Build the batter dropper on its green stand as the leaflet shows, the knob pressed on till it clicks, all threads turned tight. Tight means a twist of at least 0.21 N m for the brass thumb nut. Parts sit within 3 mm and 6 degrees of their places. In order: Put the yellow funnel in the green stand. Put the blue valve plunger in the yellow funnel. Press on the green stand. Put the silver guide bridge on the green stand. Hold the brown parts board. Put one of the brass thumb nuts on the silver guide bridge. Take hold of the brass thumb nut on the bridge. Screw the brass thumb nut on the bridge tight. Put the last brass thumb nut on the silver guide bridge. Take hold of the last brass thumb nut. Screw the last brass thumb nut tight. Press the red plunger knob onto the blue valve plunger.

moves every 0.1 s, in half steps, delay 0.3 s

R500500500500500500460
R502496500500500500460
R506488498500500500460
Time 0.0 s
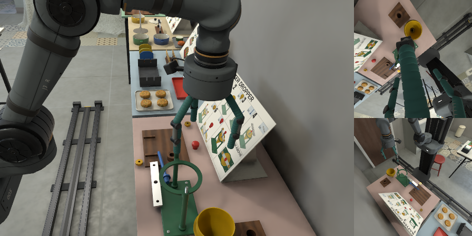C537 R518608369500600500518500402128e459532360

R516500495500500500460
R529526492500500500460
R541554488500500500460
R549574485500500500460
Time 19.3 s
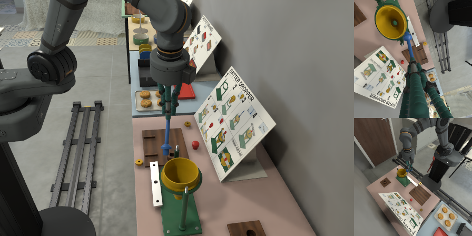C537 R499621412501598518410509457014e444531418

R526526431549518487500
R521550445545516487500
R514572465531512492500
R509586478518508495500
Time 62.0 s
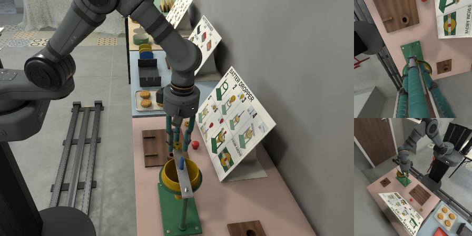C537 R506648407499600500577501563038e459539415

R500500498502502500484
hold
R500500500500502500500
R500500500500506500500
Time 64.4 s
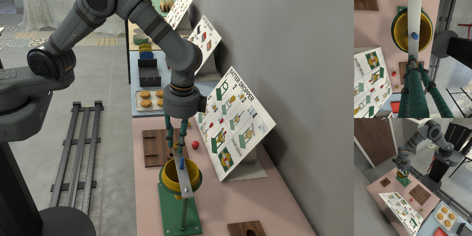C537 R506648407499600500425499434028e458543422

R502500500498608500500e495514512
R502500500498608500500
R502500500498608500500
R502500500498606500500
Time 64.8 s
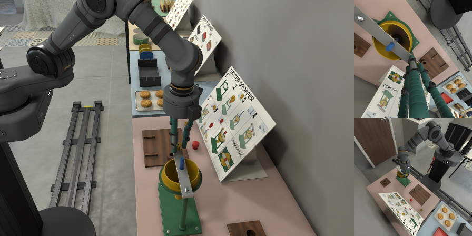C537 R506648407499600500400499498028e458545423

R502500500498608500500
R502500500498608502500
R502500500498608502500
R502500500498602500500
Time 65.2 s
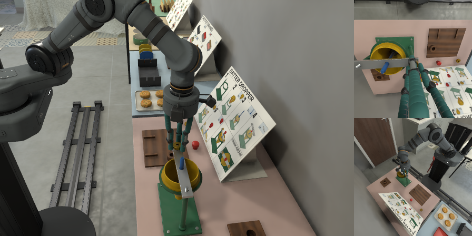C537 R506648407499600501437499577028e457547425

R502500500498586500500
R502500500500564500500
R502500500500536500500
hold
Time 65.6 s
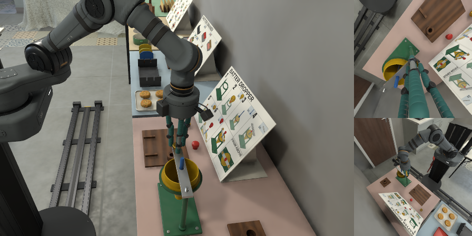C537 R506648407499600500505500600028e456549426

hold
hold
R502500500500498500510
R502500500500494500509
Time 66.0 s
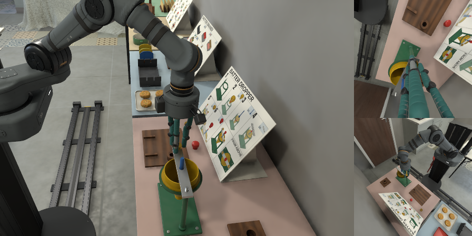C537 R506648407499600500521500598028e456549426

R502500500500476500500
R500500502500454500500
R500500502500422500500
R500500500500396500500
R500500500502386500500
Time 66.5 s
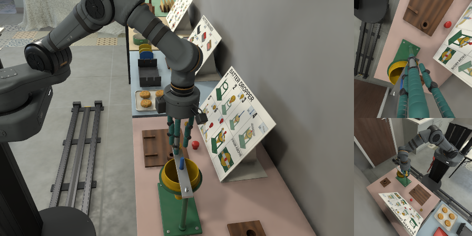C537 R506648407499600500514500599037e456549426

R500500500502384500500
R498500500502386500500
R498500500502386498500
R500500498502384498500
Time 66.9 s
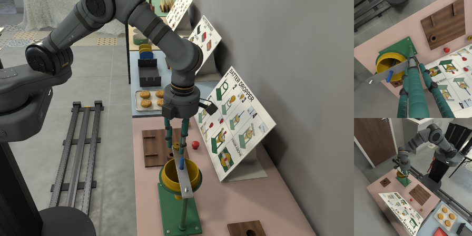C537 R506648407499600500447500585037e457547425

R500500500500384500500
R500500500500384500500e504498498
R500500500502384500500
R500500500502384500500
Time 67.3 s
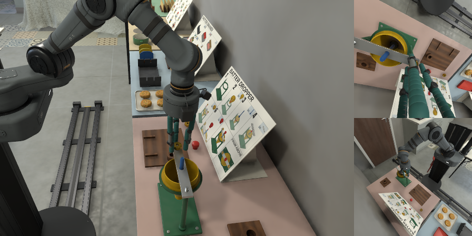C537 R506648407499600500400499505037e458545423

R500500500502384500500
R500500500502384500500
R500500500502384498500
R498500500502384500500
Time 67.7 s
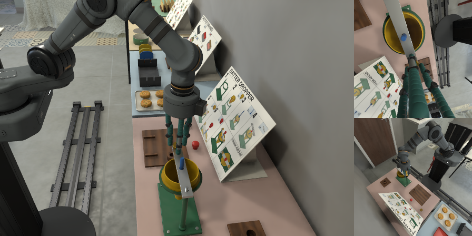C537 R506648407499600500424499435037e458544423

R498500498500384500500
R500500498500386500500
R500500500502386500500
R500500500502384500500
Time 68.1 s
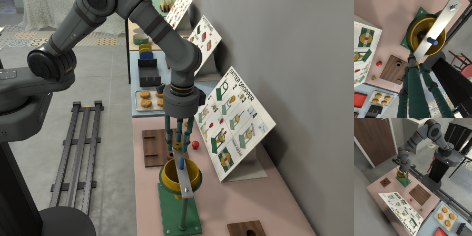C537 R506648407499600500500500400037e458542421

R500500500502384500500
R500500500502384500500
R500500500502384500500
R500500500502384500500e500498496
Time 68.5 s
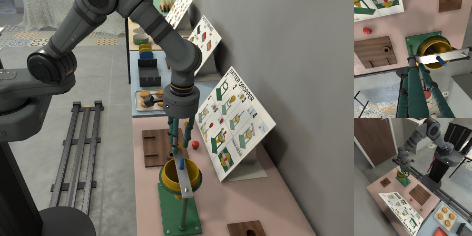C537 R506648407499600500576501435037e459541419

R500500500500388498500
R500500502500406498500
R500500500500432500500
R500500498500464500500
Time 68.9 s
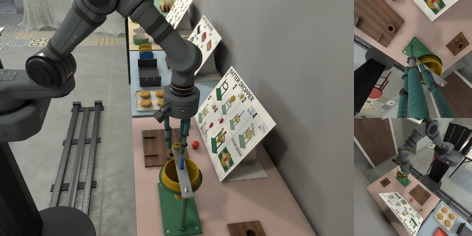C537 R506648407499600500599501515037e459540417

R500500500
R500500502500498500500
hold
hold
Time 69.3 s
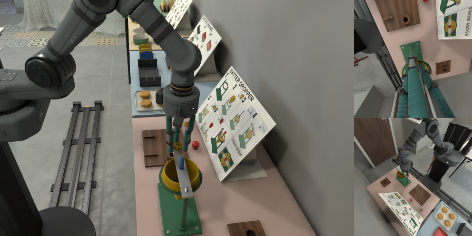C537 R506648407500600500577501563037e459539416

R500500500502502500485
hold
R500500498500502500500
R500500498500506500500
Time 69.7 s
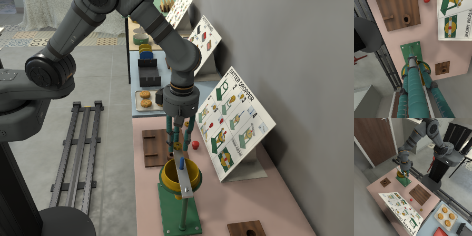C537 R506648407499600500577501564037e459539416

R500500500500520500500
R500500500498542500500
R500500500498572502500
R500500500500594502492
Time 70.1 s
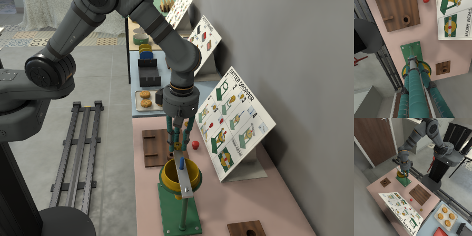C537 R506648407499600501579500562029e459539415

R500500500500604500500
R500500500500606500500
R500500500498608500500
R502500500498608500500
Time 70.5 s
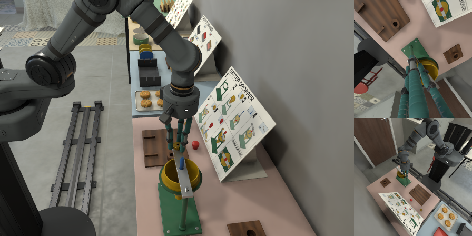C537 R506648407499600500600501508028e459540417

R502500500500610502500
R502500500500608502500
R502500500498608500500
R502500500498608500500
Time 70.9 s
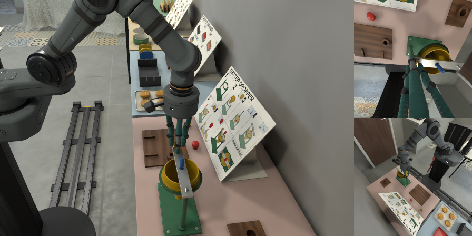C537 R506648407499600500575501434028e459541419

R502500500498608500500
R502500500498608500500e495512516
R502500500498608500500
R502500500498606500500
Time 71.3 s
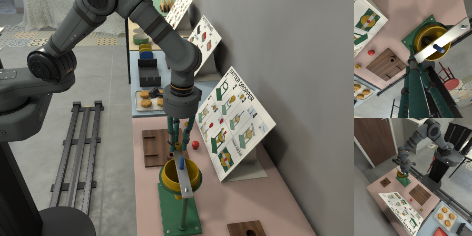C537 R506648407499600500504500400028e459542420

R502500500500606500500
R502500500500608500500
R502500500500610500500
R502500500500608500500
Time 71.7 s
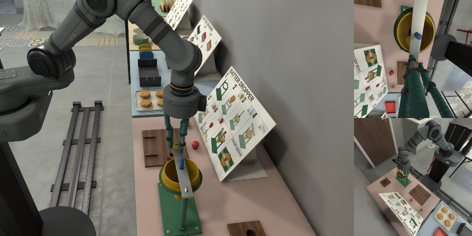C537 R506648407499600500432499427028e458544423

R502500500498608500500
R502500500498608502500
R502500500500608502500
R502500500498606500500
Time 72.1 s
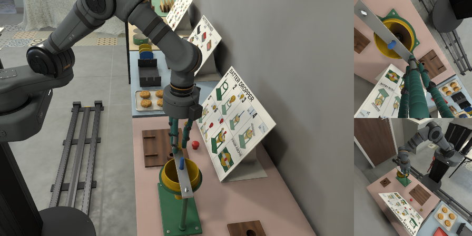C537 R506648407499600500401499489028e457545423

R502500502498608500500
R502500502498608500500
R502500502498608500500
R502500500498604502500
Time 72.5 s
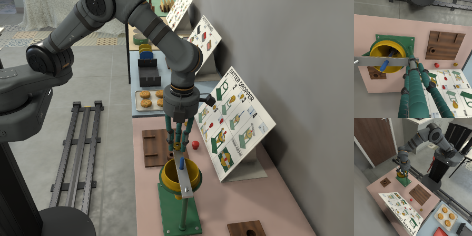C537 R506648407499600500430499571028e457547424

R502500500498586502500
R502500500500564500500
R502500502500534500500
R502500502500512500500
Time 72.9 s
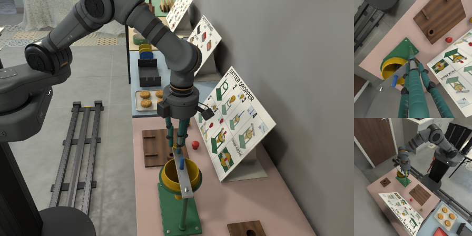C537 R506649407499600500491500600028e456548425

hold
hold
R502500500500498500510
R502500500500494500509
